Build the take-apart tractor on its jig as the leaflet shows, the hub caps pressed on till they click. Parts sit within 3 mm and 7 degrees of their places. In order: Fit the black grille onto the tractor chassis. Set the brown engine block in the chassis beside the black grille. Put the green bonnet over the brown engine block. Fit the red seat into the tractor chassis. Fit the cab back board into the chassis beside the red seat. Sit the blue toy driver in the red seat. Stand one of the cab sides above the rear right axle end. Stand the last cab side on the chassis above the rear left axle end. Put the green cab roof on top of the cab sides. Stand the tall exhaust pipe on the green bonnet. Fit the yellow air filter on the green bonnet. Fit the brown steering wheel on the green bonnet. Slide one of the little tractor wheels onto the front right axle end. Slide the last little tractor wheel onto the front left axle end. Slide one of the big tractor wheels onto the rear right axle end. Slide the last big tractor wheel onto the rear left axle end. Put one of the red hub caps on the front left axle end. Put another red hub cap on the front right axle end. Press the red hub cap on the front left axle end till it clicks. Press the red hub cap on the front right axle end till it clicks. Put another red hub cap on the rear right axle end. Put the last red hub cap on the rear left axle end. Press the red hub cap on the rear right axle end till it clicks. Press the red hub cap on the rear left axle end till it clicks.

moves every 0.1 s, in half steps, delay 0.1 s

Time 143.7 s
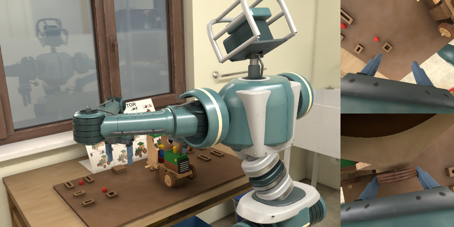C514 R497638599464590476442499582088e587573633 L451616545500600500591500459076e445559470

hold
hold
hold
R500500500500500500514
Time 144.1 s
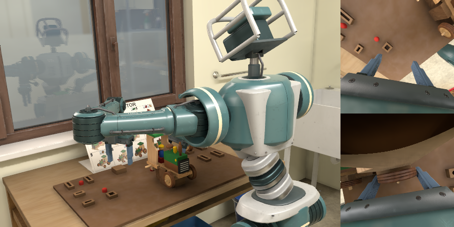C514 R496638599464590476442499582088e586573633 L451616545500600500591500459076e445558470

hold
hold
hold
R504490502 L504494509500502500530
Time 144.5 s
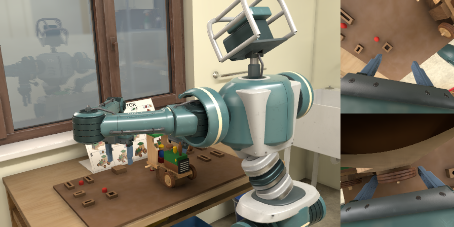C514 R496638599464590476442499582102e586573633 L451616545500600500591500459076e445558470

R510470507 L513482525503504500500
R529458516500504497500 L527466547506506498500
R551456525504510492500 L540450567509510498500
R571460529505518486500 L550444580512512499500
